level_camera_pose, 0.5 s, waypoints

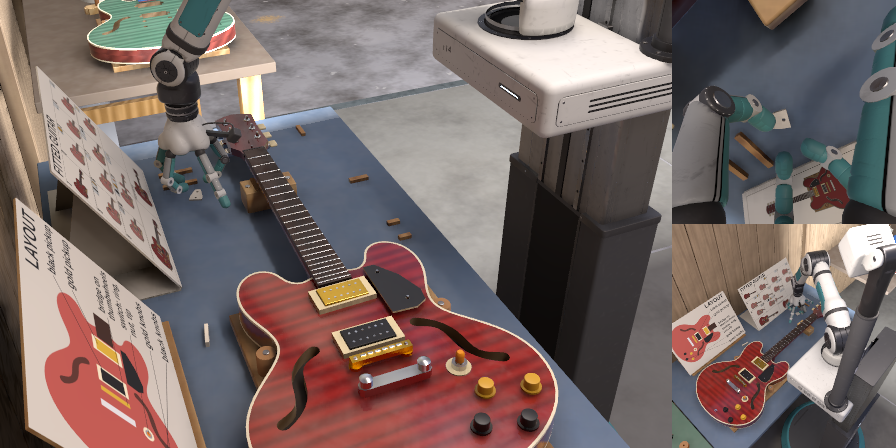R -301 768 1277, 0 100 0, -93 0 -37, 36, tips 0 -27 133, 111 -36 131, 15 21 132, -15 21 132, -113 -37 129. Base. Camera 802, -2 56 83, 100 3 0
R425692569500600500407500463036t500500500i500500500m500500500r500500500l500500500 B500500500

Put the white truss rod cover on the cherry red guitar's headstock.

R425702570500600499406499467036i502500498l500501500
